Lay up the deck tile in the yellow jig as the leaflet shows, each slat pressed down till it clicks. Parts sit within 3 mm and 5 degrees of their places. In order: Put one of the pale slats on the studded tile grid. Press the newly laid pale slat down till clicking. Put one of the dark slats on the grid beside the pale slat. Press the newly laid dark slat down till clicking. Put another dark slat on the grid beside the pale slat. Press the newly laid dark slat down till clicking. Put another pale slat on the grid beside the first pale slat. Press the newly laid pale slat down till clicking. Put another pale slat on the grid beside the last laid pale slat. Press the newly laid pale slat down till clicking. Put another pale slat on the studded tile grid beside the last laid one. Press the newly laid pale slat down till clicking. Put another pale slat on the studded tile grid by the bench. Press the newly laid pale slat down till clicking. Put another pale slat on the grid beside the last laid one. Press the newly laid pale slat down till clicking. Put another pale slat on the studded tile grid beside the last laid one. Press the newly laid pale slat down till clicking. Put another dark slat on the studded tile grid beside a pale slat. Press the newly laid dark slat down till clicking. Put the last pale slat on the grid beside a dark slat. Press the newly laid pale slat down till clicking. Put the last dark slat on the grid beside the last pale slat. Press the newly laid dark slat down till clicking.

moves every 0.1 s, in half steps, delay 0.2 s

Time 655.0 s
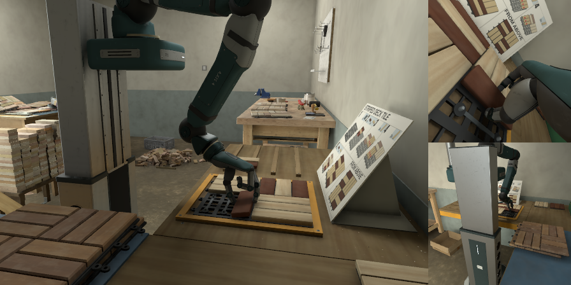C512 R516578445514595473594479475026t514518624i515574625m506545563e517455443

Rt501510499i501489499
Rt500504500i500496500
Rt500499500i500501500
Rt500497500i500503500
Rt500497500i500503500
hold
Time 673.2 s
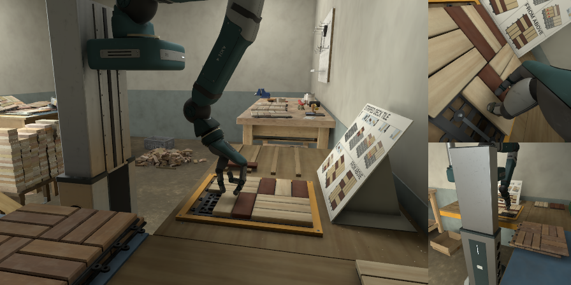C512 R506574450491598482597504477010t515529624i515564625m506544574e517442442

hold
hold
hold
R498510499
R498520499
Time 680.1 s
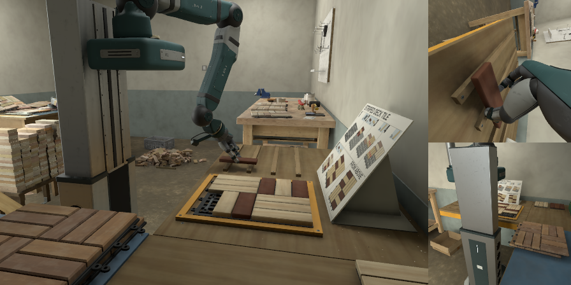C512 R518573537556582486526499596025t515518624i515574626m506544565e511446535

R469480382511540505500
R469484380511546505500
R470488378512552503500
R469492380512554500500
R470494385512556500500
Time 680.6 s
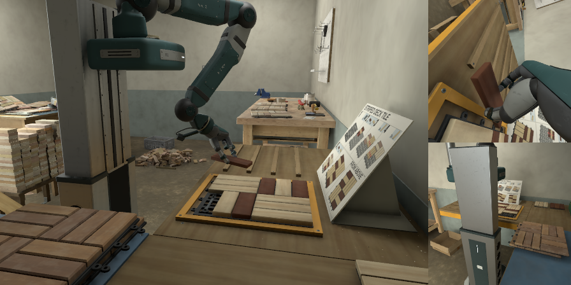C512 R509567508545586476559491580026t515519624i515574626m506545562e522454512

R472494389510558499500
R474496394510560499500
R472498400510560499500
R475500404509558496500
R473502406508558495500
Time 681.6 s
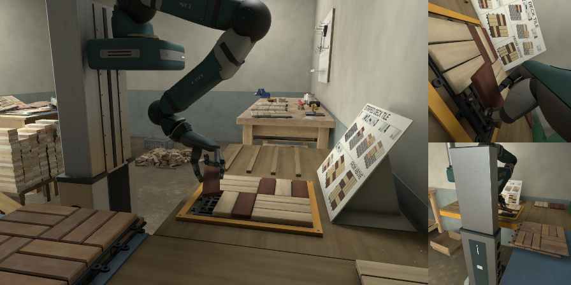C512 R493567456515591462597479487026t515518624i515574626m506545562e514465442

R497506489
hold
hold
hold
R501510498
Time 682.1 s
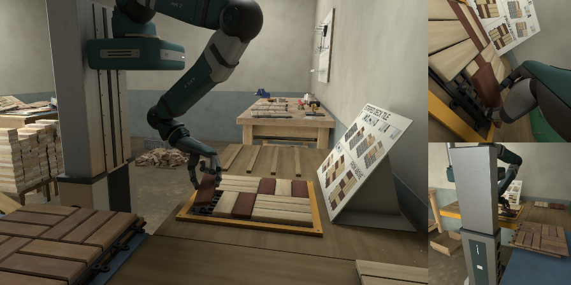C512 R491569451512592461595478478026t515518624i515574626m506545562e512466438

R502520497
R501524498
R503524499
R504524500503500499500
R504520500
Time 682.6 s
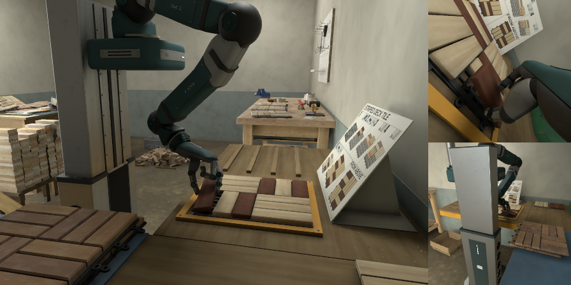C512 R492574450512591461595478478026t515518624i515574626m506545562e511470438

R502510501
hold
hold
R502500501502500501500
R502502501503502499500
R502506501
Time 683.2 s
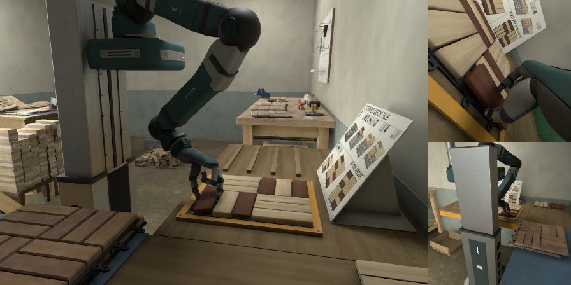C512 R492577450512592462595478477026t515518624i515574626m506545562e511471439

R502508501
R502506501
hold
hold
Rt500507499i501493499
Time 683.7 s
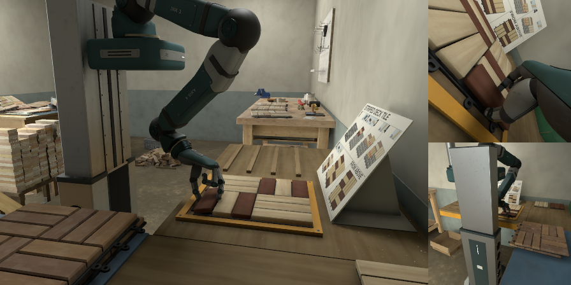C512 R493578451512592463595478477026t515519624i515574626m506545562e511472439

Rt501500500i500499500
Rt500498500i500502500
Rt500496500i500504500
hold
hold
Rm500499504
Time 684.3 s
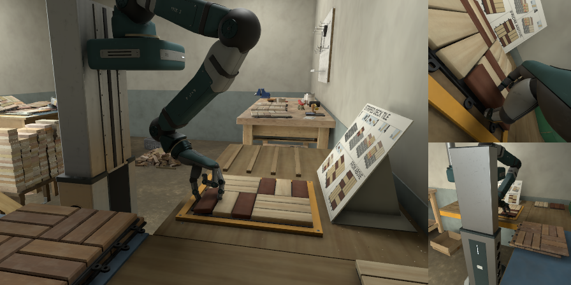C512 R493578451512592463595478477030t515516624i515578626m506545562e511472439

Rm500498507
Rt500498500i500502500m500499509
Rm500499507
Rm500500505
hold
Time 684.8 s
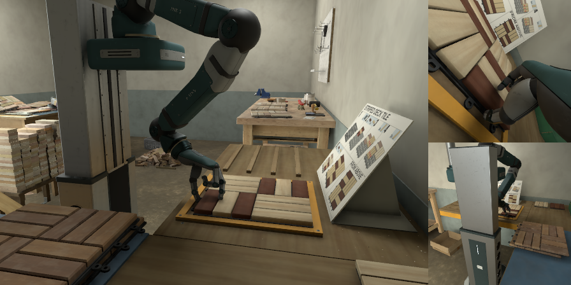C512 R493578451512592463595478477033t515514624i515580626m506543570e511472439

R500492500
R500478500
R500474500503500507500m500500501
R503484499507500511500
R504494498509500515500t500513500i500488500
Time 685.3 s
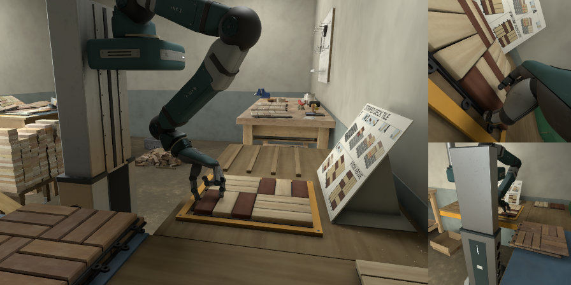C512 R493575451511593464595479476034t515513624i515581626m506543573e512468438

R505498496512498519500t500512500
R507500497512498519500t500512500i500487500
R506500499509500515500t500509500
R503500499507500511500t500503500i500495500
Rt500503500
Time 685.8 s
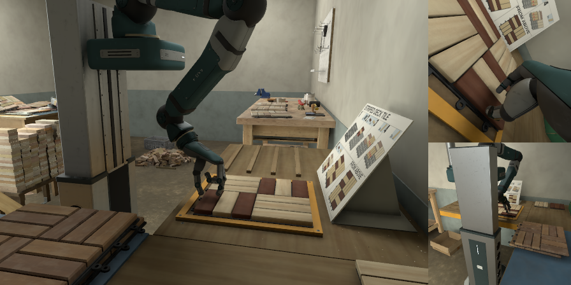C512 R493574450497596473597496476016t515524624i515568626m506543574e514455437

R500498500i501495499
Rt501506499i501492498m500500498
Rt500502500i500499500m500501500
R495500492495502497500
R487500483489504491500
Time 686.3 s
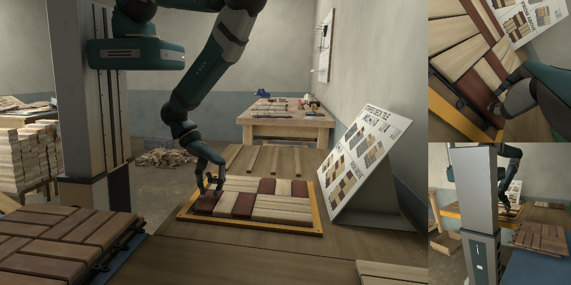C512 R493574451494597475597500476006t515530624i516560625m506543573e514452437

R481498474483508485500t500499500i500502500
R475498468476510483500
R473500464474510481500
R473500467474510484500
R480502476479508489500
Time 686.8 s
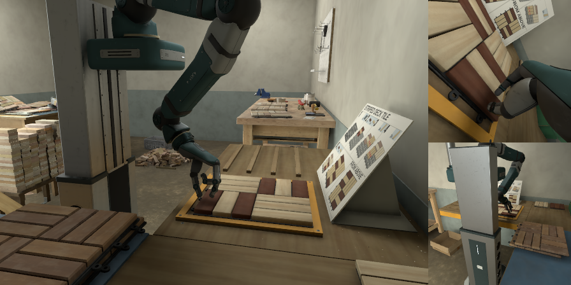C512 R489573444503592461595485471009t515530624i515564625m506544574e506465429

R487508483485506493500
R495512490493504496500
R502512497
R506508499
R508502498502500501500
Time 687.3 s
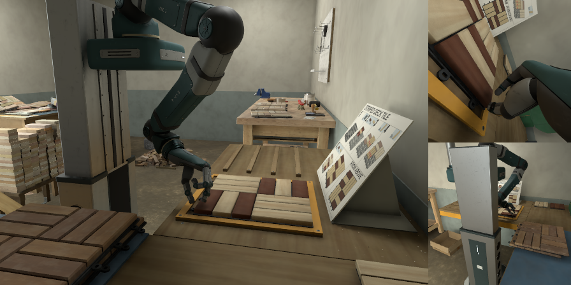C512 R486575438507585449591474469009t515529624i515564625m506544574e500474426

R508500498503500499500
R508500498
R506494501502498501500
R505484508505498503500
R508484514510496506500
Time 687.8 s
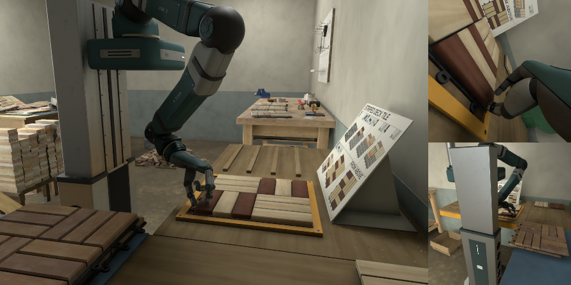C512 R488576438507586450591474469009t515529624i515564625m506544574e501472427

R513492525517492511500
R518500532524490515500
R519502538526490519500
R517500537522490518500
R514500530518492516500
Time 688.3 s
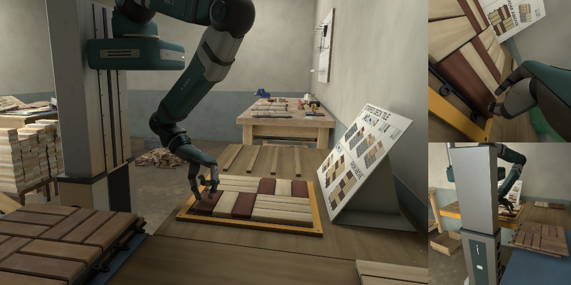C512 R491574444502593464595487472009t515529624i515564625m506544574e509460432

R511500521513496510500
hold
R502500501502498501500
R500500500
R500500500500500500500
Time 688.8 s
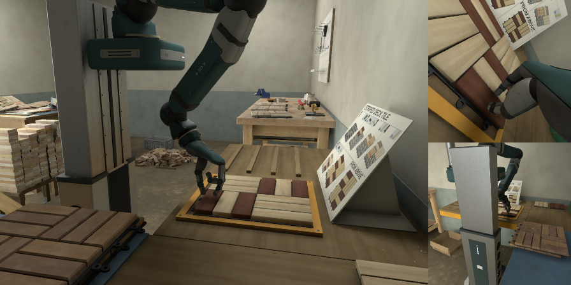C512 R493574450494597475597499476009t515529624i515564625m506544574e514453437

R496500495498502496500
R489500484489504491500
R481498474482508487500
R473498467476510483500
R473500464474510481500
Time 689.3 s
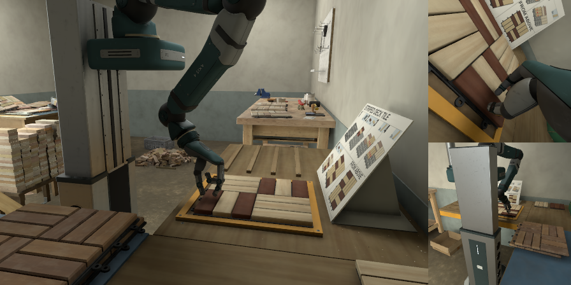C512 R492574448498595469596494474009t515529624i515564625m506544574e510458433

R473500467474510484500
R478504475479508489500
R487510483485506493500
R495512492493504496500
R502512497
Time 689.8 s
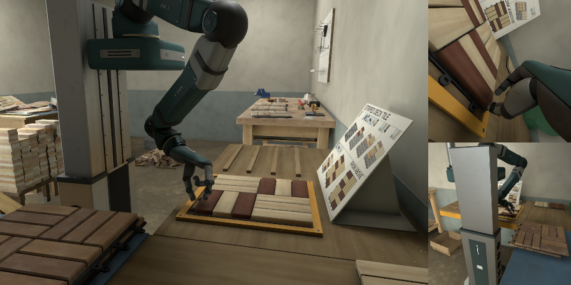C512 R486574439506586450592476469009t515529624i515564625m506544574e500473426

R504508498500500500500
R507502497
R508500498503500499500
R510500499
R509494501503498499500
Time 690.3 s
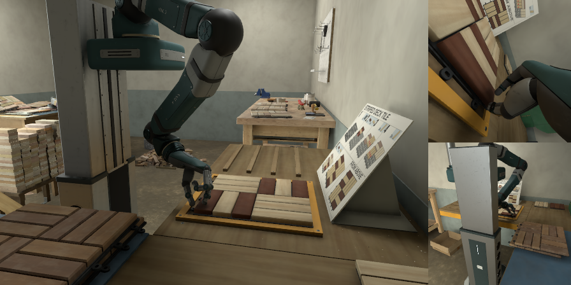C512 R487576438507586449591474469009t515529624i515564625m506544574e500473427

R504484505503498502500
R506484513510496506500
R513492525519492512500
R519498533523490516500
R521502539526490519500
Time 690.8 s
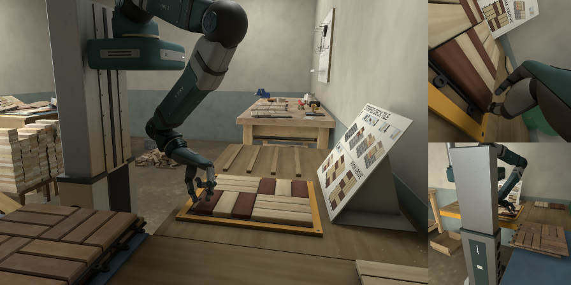C512 R489574440506589455593479470009t515529624i515564625m506544574e505466429

R517502537524490517500
R514500530518492516500
R511498521513494510500
hold
hold
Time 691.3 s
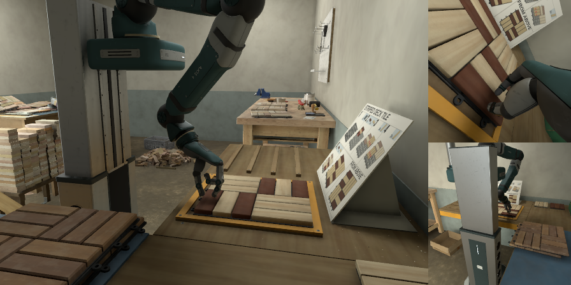C512 R493574450495596473597499476009t515529624i515564625m506544574e513453437

hold
R493500489494502494500
R483500478486506489500
R477500469478510482500
R473500464474510481500
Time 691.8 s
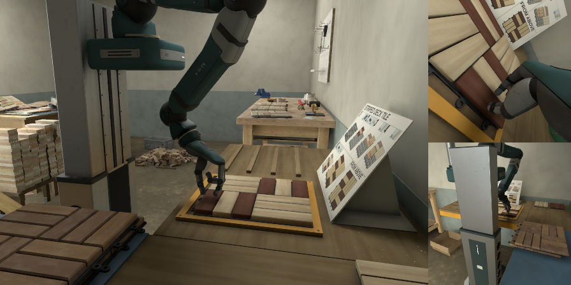C512 R492574449496596471597496475009t515529624i515564625m506544574e511457434

R472500466473510483500
R476500471476510485500
R484506481483508489500
R491512488489504495500
R498512492
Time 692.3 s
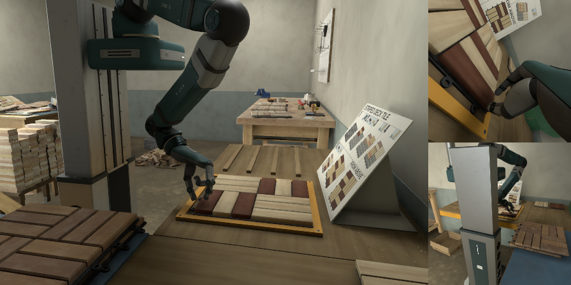C512 R486574440506587451592476469009t515529624i515564625m506544574e501472427

R502510497500500500500
R507504497503500499500
R508500498
R508500498
R507498500503500499500
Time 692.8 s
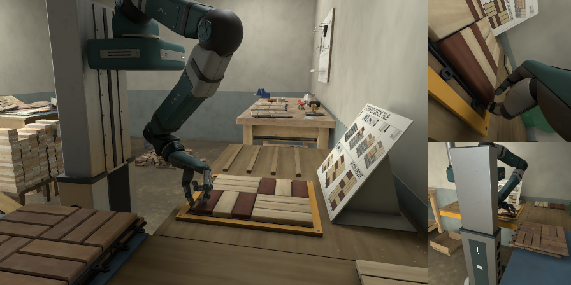C512 R486576438507586449591474469009t515529624i515564625m506544574e500474427

R507490504504498500500
R505482510507496504500
R509488520514494508500
R515496528520492513500
R520500536524490517500
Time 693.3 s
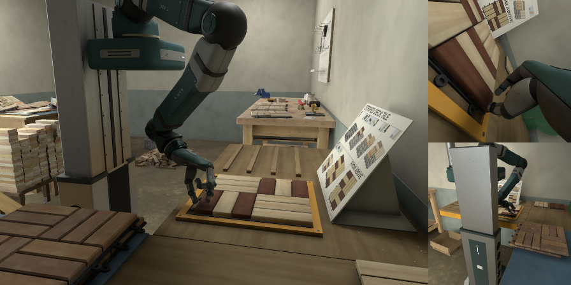C512 R488574440506588453592477469009t515529624i515564625m506544574e504468428

R521502539525488520500
R517500534520490517500
R513500525516494512500
R508500514509498508500
hold
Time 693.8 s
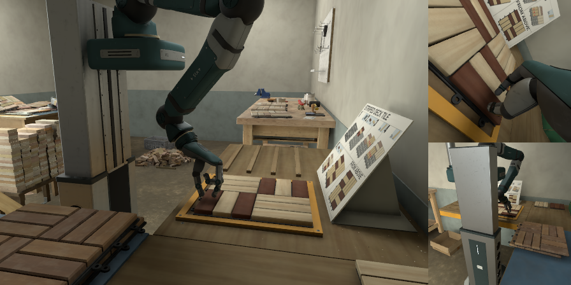C512 R493574449496596472597497475009t515529624i515564625m506544574e513454436

hold
R502500501500500500500
R500500500498500499500
R493500489493502493500
R483498478486506489500
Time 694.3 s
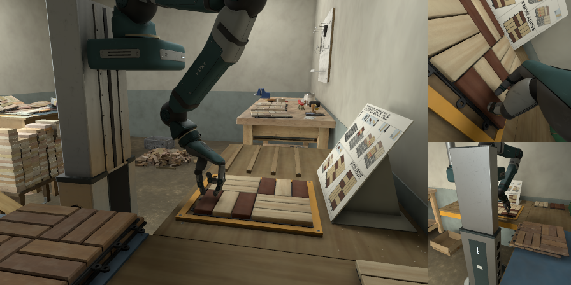C512 R493574450494597474597500476009t515529624i515564625m506544574e514453437

R477498469480510483500
R474500465476512483500
R473500467474510484500
R476502471476510485500
R482506480483508489500
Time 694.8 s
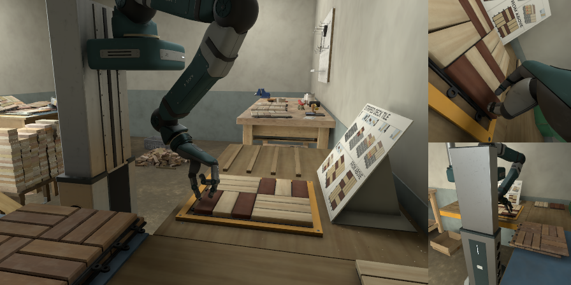C512 R488574443503591459594483470009t515529624i515564625m506544574e504467429

R491510488489504495500
R500512493
R504510498498500499500
R506506499501500498500
R508502498
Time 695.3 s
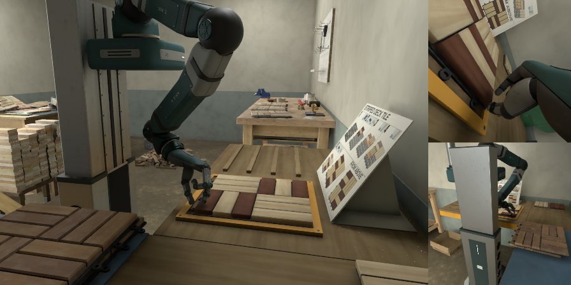C512 R486575438507586449591474469009t515529624i515564625m506544574e500474427

R508498498
R507496500502500501500
R505490503505498503500
R505484510507498504500
R512488519514494508500
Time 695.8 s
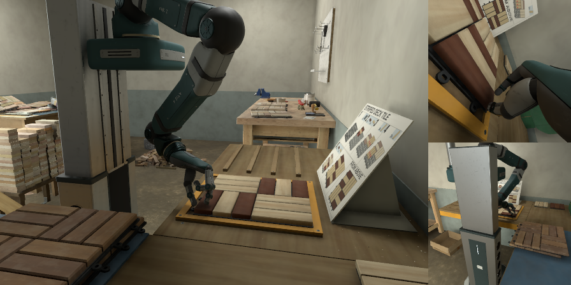C512 R488575438507586450591474469009t515529624i515564625m506544574e501471427

R517496529520492513500
R520500536524490517500
R519502538525488520500
R517500534520490517500
R513500525516494512500
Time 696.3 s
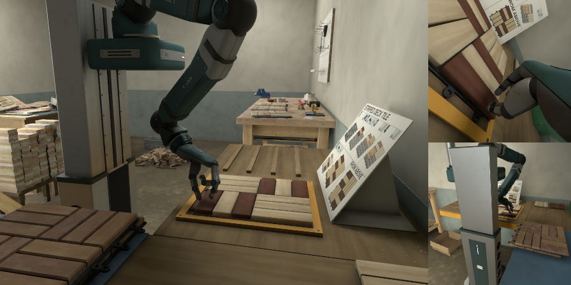C512 R491574446500594466596490473009t515529624i515564625m506544574e510458433

R508500514509498508500
hold
hold
R500500500500500500500
hold
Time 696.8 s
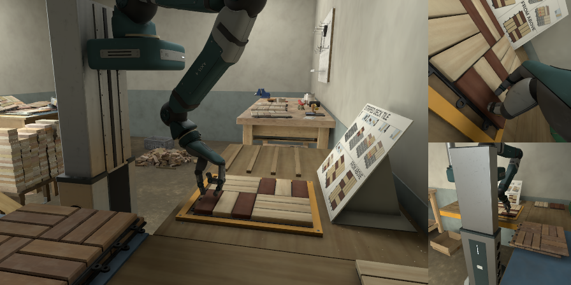C512 R493574450494597475597500476009t515529624i515564625m506544574e514453437

R502510501
R502520501
R500520500
R500518500
R500522500
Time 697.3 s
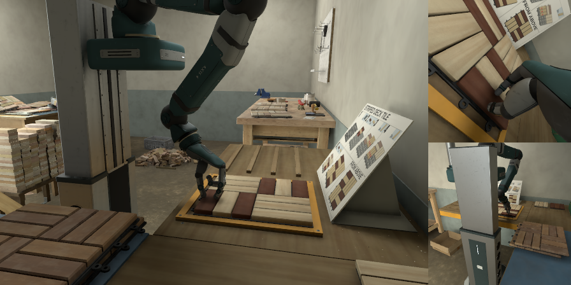C512 R493576450494597475597500476009t515530624i515564625m506544574e514455437

R500524500
R500526500
R501524498t501495501i500504501
R501516498t501494501i500505501
R501504498t502493501i500506501
R500494500t502492501
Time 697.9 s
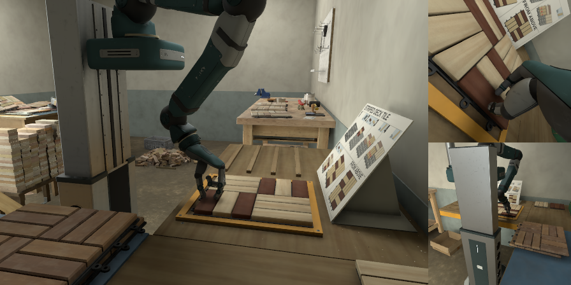C512 R493577451494597474597499476009t514530624i515565625m506544574e514455437

R500484500i500507501
R500484500t500499500i500501500
Rt499502500i500499500
hold
Rt499502500i500498500
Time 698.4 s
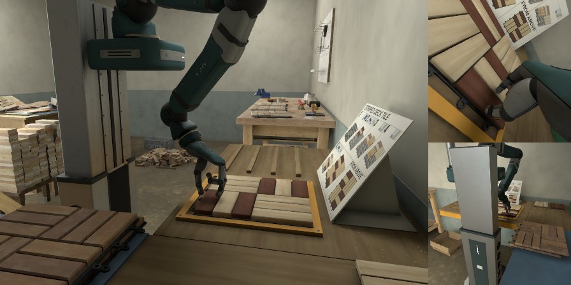C512 R493574450494597475597500476019t516523625i515571626m506544574e514453437

R499498502t500495500i500505500
R499482502t500487500i500512500
R503462499t500496500i500504500
R509446494503504499500t500488499i500512499
R517438487505510496500t500480499i500520499
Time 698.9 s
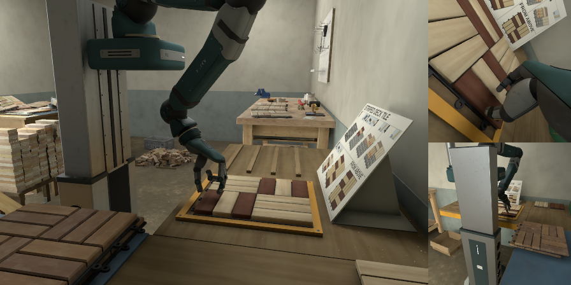C512 R493570450494597475597500476029t515516625i515577626m506544574e514449437

R526442481509514494500t500471498i500527498
R533452478510518495500i500521498
R529464480509516494500
R521474485505510496500
R511486490504506498500
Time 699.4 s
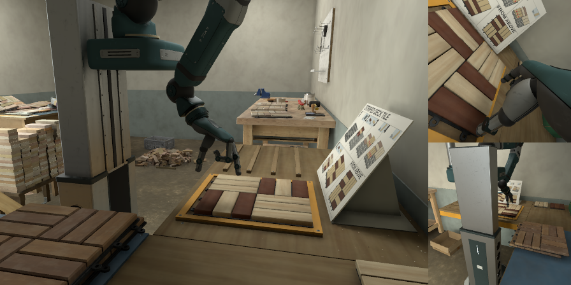C512 R500556446496598483593497464071t515488623i515605624m506544574e511428437

hold
R500500500
hold
hold
hold
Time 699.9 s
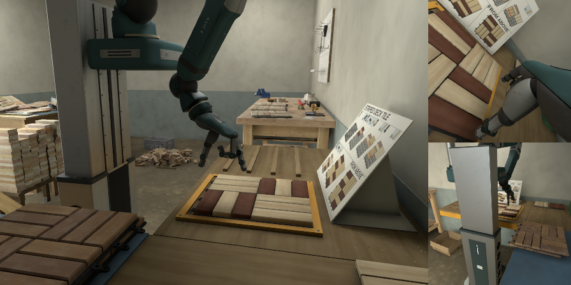C512 R502554445497599484592497461072t515488623i515606624m506544574e510425437

hold
hold
hold
hold
hold
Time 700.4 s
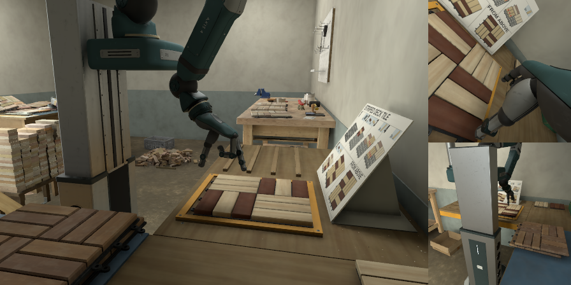C512 R502554445497599484592497461072t515488623i515606624m506544574e510425437

done
